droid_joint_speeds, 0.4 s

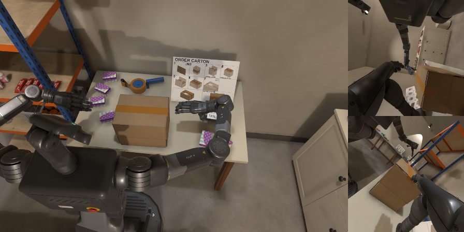R joints 58 64 -60 58 -40 91 75, 447 -401 1003, 10 42 -90, -3 91 42, 96, tips 15 -36 106, 21 130 107, 4 131 108, -12 131 104, -30 124 85. L joints 61 67 -60 114 -34 52 69, 386 126 1139, 41 -66 -63, 55 73 -40, 96, tips 15 23 117, 21 -116 118, 4 -117 119, -12 -117 115, -28 -114 95. Torso joints 374. Base. Camera -280 -365 2047, 57 4 -82, 7 -100 0

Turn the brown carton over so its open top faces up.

[-0.19, -0.22, -0.04, -0.33, -0.03, -0.05, -0.32, 0.00, 0.000, 0.000, 0.000, 0.000, 0.000, 0.000, 0.000, 0.000, 0.000, 0.000, 0.000, 0.000, 0.000, 0.000, 0.000, -0.15, -0.35, -0.10, -0.47, -0.11, 0.07, -0.30, 0.00, 0.000, 0.000, 0.000, 0.000, 0.000, 0.000, 0.000, 0.000, 0.000, 0.000, 0.000, 0.000, 0.000, 0.000, 0.000, 0.000, 0.000, 0.000, 0.000]
